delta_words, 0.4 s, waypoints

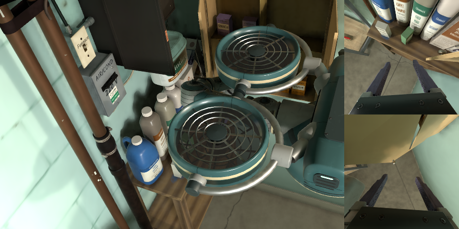R 447 929 876, -15 99 9, 80 7 60, 80. L 5 1080 977, -42 91 -4, -9 0 100, 64. Camera 2107, -12 71 69, 99 17 0

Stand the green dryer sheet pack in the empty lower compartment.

R right 0 L left 53 down 40 near 10 tipaway 1 cw 25 tipleft 10
